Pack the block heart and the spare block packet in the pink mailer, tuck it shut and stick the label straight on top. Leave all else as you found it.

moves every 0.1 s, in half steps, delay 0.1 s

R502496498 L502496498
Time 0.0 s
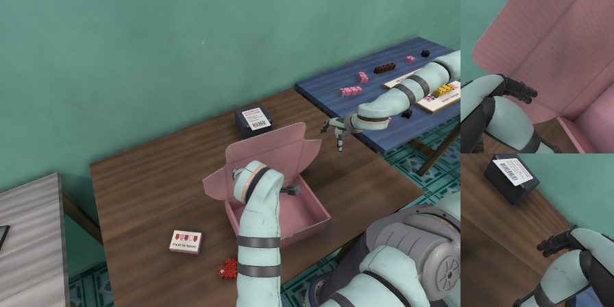C548 R582656403500600500468500595081t513490603i518589604m503590605e657584398 L504633336500600500532500405080t513510603i518411604m503411605e511622248

R510490503496500506500
R519482508487498515500
R531474512478496522500
R541466517472496530500
R547460520467494536500
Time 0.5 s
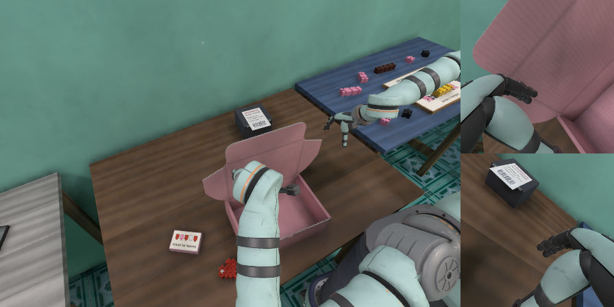C548 R586652404488598488466507594081t513490603i518589604m503590605e667585402 L504633336500600500532500405080t513510603i518411604m503411605e511622248

R549458520463494537500
R547460520463494539500
R545460519463494539500
R543462519465496535500
R541464519467496534500
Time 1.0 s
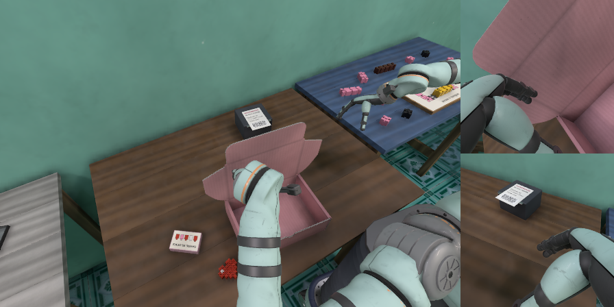C548 R597641409457578455455524586081t513490603i518589604m503590605e699596406 L504633336500600500532500405080t513510603i518411604m503411605e511622248

R535470515474496528500
R525478512482496521500
R515486507489498513500
hold
hold
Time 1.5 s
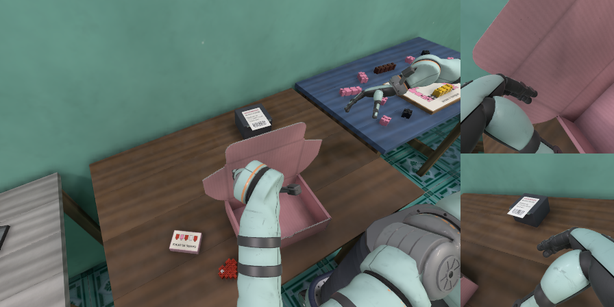C548 R603635413444559441448530580081t513490603i518589604m503590605e712605403 L504633336500600500532500405080t513510603i518411604m503411605e511622248

hold
hold
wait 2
R504496496
R504496494
hold
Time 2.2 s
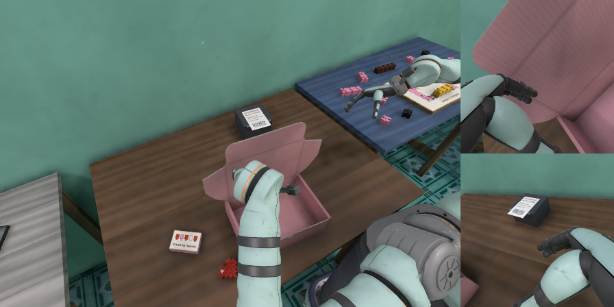C548 R603635412445559441448530580081t513490603i518589604m503590605e713605403 L504633336500600500532500405080t513510603i518411604m503411605e511622248

hold
hold
R500496498498500502500
R497490492492502505500
R489482481481506511500e496504502
R478470472469508518500e492504503
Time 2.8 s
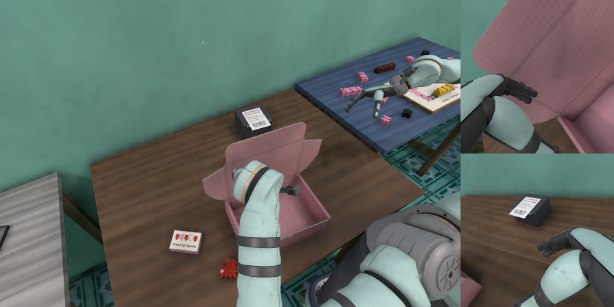C548 R603634411443556440448531579081t513490603i518589604m503590605e713606403 L504633336500600500532500405080t513510603i518411604m503411605e511622248

R471456466454512525500e494508504
R467444461440516527500e494512504
R467432461425518532500e492516503
R469422465411522535500e492520503
R472416478397524534500e488522505
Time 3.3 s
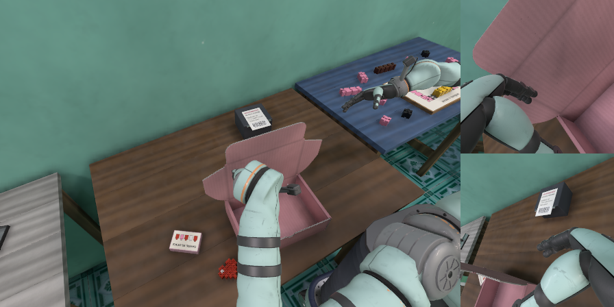C548 R593620402427509432447556564081t513490603i518589604m503590605e711607404 L504633336500600500532500405080t513510603i518411604m503411605e511622248

R476414494381524533500e488524505
R483422513369524530500
R492438529360524527500
R497462544352524525500
R502494550346524520500
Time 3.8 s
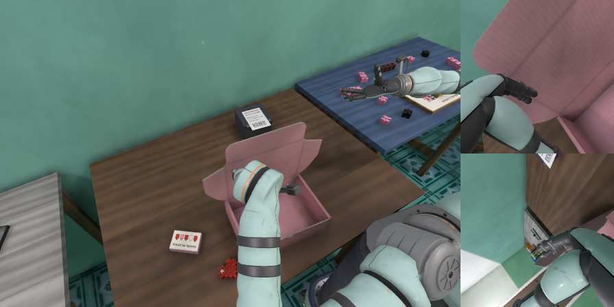C548 R587597405425435490435576494081t513490603i518589604m503590605e708613405 L504633336500600500532500405080t513510603i518411604m503411605e511622248

R506526549342522516500
R509556539343524512500
R510582521345526506500e486528503
R516598497352528501500e486522501
R522604474360530493500
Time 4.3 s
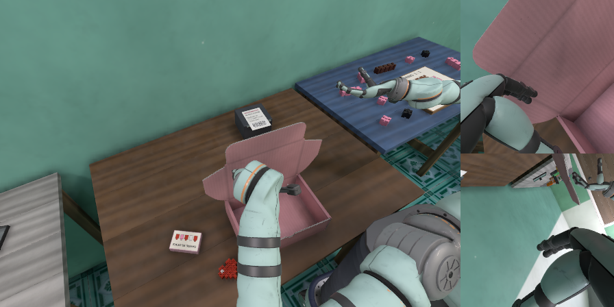C548 R588609419442490581419505442081t513490603i518589604m503590605e704621405 L504633336500600500532500405080t513510603i518411604m503411605e511622248

R530604454371530488500
R535598436383532483500e488524499
R540586427397532478500e486524499
R542570423412528473500e488518499
R544556425424524472500e490516499
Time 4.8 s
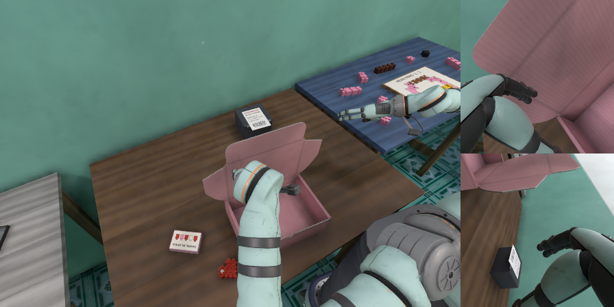C548 R597640405469582549405471490081t513490603i518589604m503590605e701627405 L504633336500600500532500405080t513510603i518411604m503411605e511622248

R543542431438522473500e492514499
R541530441452520474500e492510499
R536520451462514477500e492508499
R527512462471510482500e494508500
R520506475483506489500e496504500
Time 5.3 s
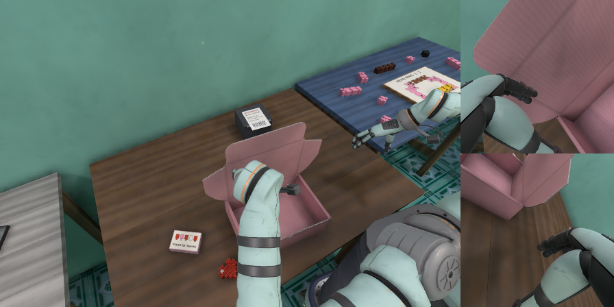C548 R609652386497600501402497519081t513490603i518589604m503590605e700631405 L504633336500600500532500405080t513510603i518411604m503411605e511622248

R511502487492504493500e498502500
Re498500500
hold
hold
hold
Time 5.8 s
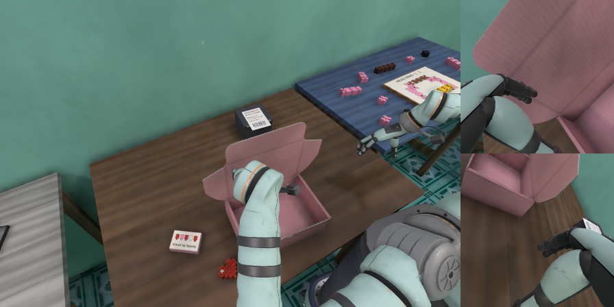C548 R611653382503600493403505523081t513490603i518589604m503590605e699632404 L504633336500600500532500405080t513510603i518411604m503411605e511622248

R502490498e506482502 L504490498e500490498
R502478498e512450501 L504478496e503468492
R504464498e516428497 L504464496e503448488
R504452496e515418493 L504452496502500502500e501438488
R502446496e513414491 L502446496e501434492
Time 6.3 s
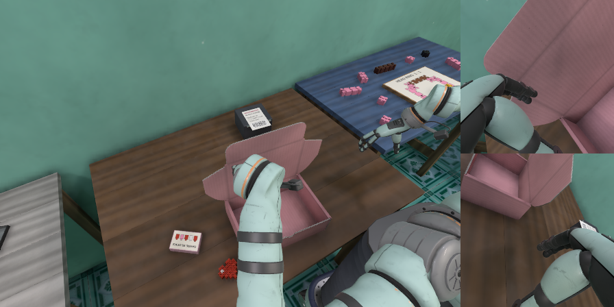C548 R611648382503600493403505522081t513490603i518589604m503590605e701622404 L504627335500600500532500405080t513510603i518411604m503411605e512615246

R502446500500500502500e511418489 L502444498e498434494
R502454500e509434489 L502452500e498444496
R502462500e507450488 L502462500e498452496
R502460500e505446488 L502460500e500452496
R502456498e505442490 L502456500e498448496
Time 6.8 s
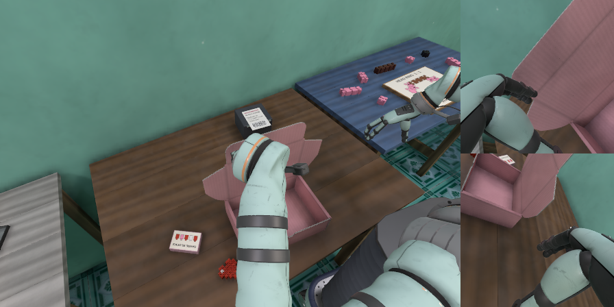C548 R611635382503600493403504522081t513490603i518589604m503590605e704601402 L504614335499600500532501405080t513510603i518411604m503411605e512599244

R504458498e503446490 L504458498500500500500e498452498
R504462500e503450490 L504460498e498456498
R502462500e503448492 L502460500e498454498
R502464500e501450492 L502462500e500456498
R502468500e501454492 L502468500e500460498
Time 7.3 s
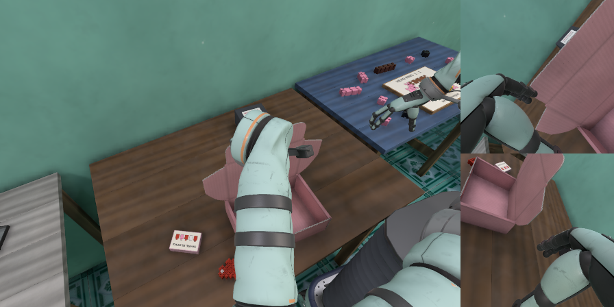C548 R611624382502600493403504522081t513490603i518589604m503590605e705586399 L504604335500600500532500405080t513510603i518411604m503411605e511585244

R502476498e500460494 L502476500500500500500e500466498
Re500476496 Le500482500
hold
L502496500500500500500
hold
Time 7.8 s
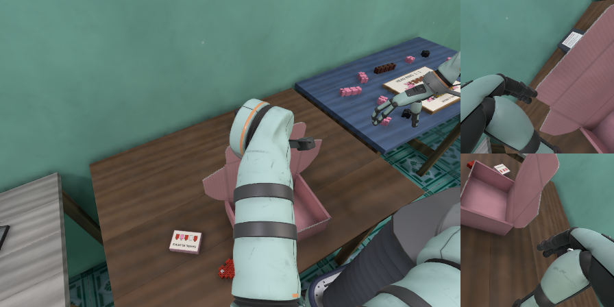C548 R611621382503600493403504522081t513490603i518589604m503590605e705578398 L504600336500600500532500405080t513510603i518411604m503411605e511579243

R504494500500500500500 L504494498
hold
B499505501
B497514502
B494525503
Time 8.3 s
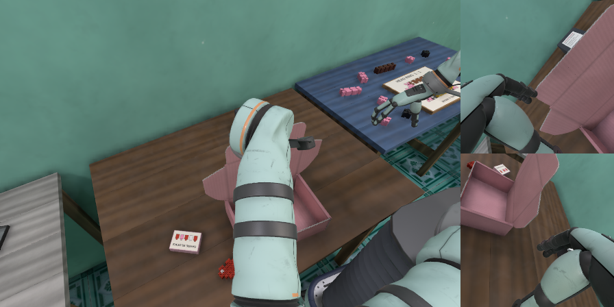C548 R611621382502600492403504522081t513490603i518589604m503590605e705578397 L503600335500600500532500405080t513510603i518411604m503411605e511579243

R491496491 B492534504
B490543505
B488550507
B486556507
B485560508
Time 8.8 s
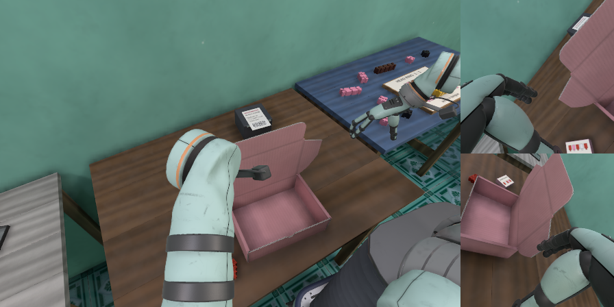C548 R589621369503600493402504520081t513490603i518589604m503590605e685577388 L482600320500600500534500406080t513510603i518411604m503411605e494579229

B485563508
B485564508
B485564508
B485562508
B486559508
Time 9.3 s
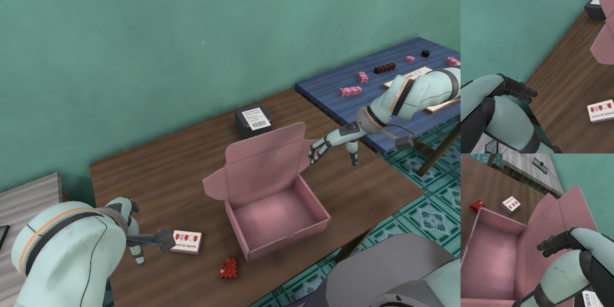C548 R556621348503600493402504517081t513490603i518589604m503590605e652578370 L451600296500600500537500407080t513510603i518411604m503411605e466579206

B487553507
B489546506
B491539505
B493530504
B495520503
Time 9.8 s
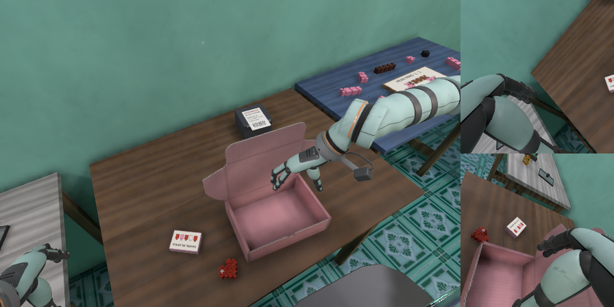C548 R532621331503600493401504515081t513490603i518589604m503590605e627578355 L428600276500600500539500408080t513510603i518411604m503411605e444578187

B498510501
hold
hold
hold
hold
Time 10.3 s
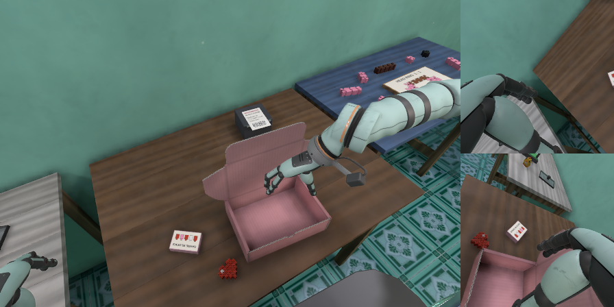C548 R529621330503600493401504515081t513490603i518589604m503590605e622578352 L426600275500600500539500408080t513510603i518411604m503411605e440578183

hold
R487510489502506500500t500503501i500497501m500497500 L504520504504504498500
R479526484502510500500t500505501i500495501m500495500 L515540517506510496500
R473538482502514500500m500495500 L522558532508516497500
R467546479502518500500t500504501i500497501m500498500 L527572542510518499500
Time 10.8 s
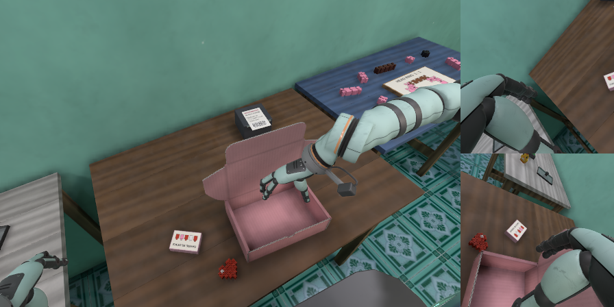C548 R525625327503600493402504520080t513493604i518585605m503586605e618579352 L427607277502600503534502406080t513510603i518411604m503411605e440581183

R464552477502520502500t500511502i500492501m500495500 L530578548512520499500
R460556473504522502500t500501500i500499500m500498500 L534580551512520499500
R458556471504522500500m500499500 L536580553510520501500e485538535
R456556471504522500500 L538578555508520503500
R456558471504522502500 L540576557506518504500
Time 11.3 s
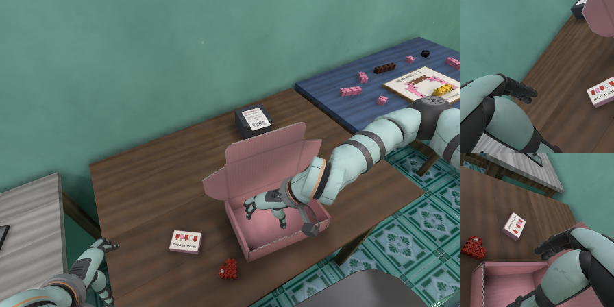C548 R514641321502600495408504539073t513497605i518582606m503583605e602590351 L435629292503599511516511402080t513510603i518411604m503410605e437589189

R458560473504522502500 L542576559504516504500
R458558473504522500500 L543576561500516504500
R458556473502522500500 L545574564498516504500e502586572
R458558473502524502500 L545574566496514504500e510586577
R458558473504522502500 L543574565492514503500e516578581
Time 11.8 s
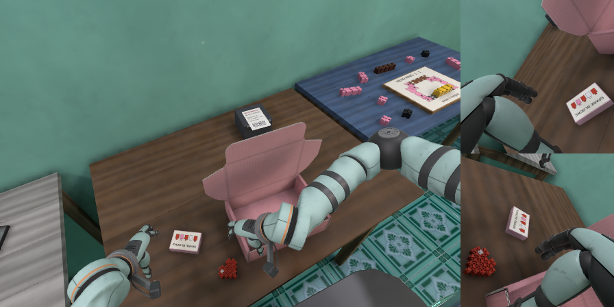C548 R501658313501600497419502558074t513496605i518583606m503583605e584604343 L445652309502599511501511401080t513510603i518411604m503410605e435607206

R460556473504520500500 L541570567490514503500
R464556475504520500500 L539570567490514503500
R471554480502516502500 L533568561492512501500
R479552484502510502500 L526566550494510502500
R491542491502506500500 L516556529
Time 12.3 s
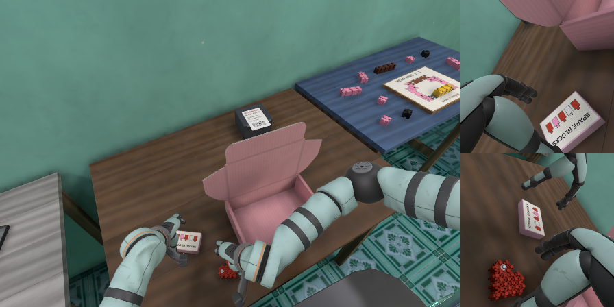C548 R490674307500600500430501572074t513496605i518583606m503583605e571616329 L455672326501600501488501401080t513510603i518411604m503410605e440624229

R500532496 L507542509
R502516498e496500496 L502520498
L502504498500500500500
hold
R504498500
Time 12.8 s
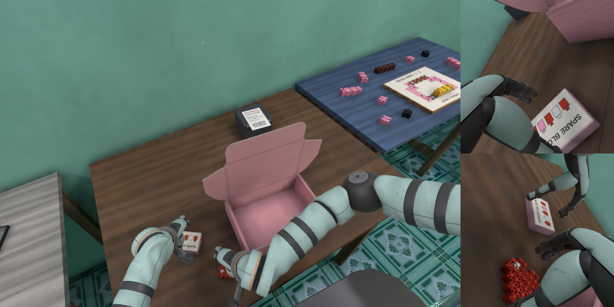C548 R489680306501600500431500573074t513496605i518583606m503583605e569618325 L456680329500600500487500401080t513510603i518411604m503410605e444628234

hold
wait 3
L502494498
L504494496
hold
hold
